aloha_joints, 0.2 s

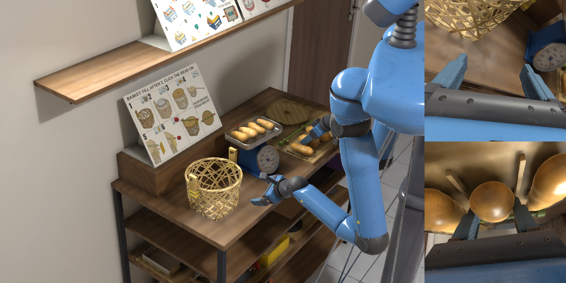R joints 40 -5 104 22 -68 -37, 464 -441 837, 61 -7 -79, 11 99 -1, 57. L joints -20 -29 126 1 -43 -151, 413 90 899, 75 -29 -59, -4 -91 40, 94. Torso joints 700. Base. Camera -333 1556 2140, 47 -71 -53, -83 -55 0
[-0.355, -0.509, 2.199, 0.017, -0.747, -2.639, 1.00, 0.701, -0.088, 1.818, 0.376, -1.178, -0.644, 0.61, 0.700, 0.000, 0.000, 0.000]

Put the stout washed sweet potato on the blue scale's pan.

[-0.354, -0.510, 2.199, 0.019, -0.746, -2.641, 1.00, 0.694, -0.086, 1.870, 0.364, -1.225, -0.616, 0.50, 0.700, 0.000, 0.000, 0.000]
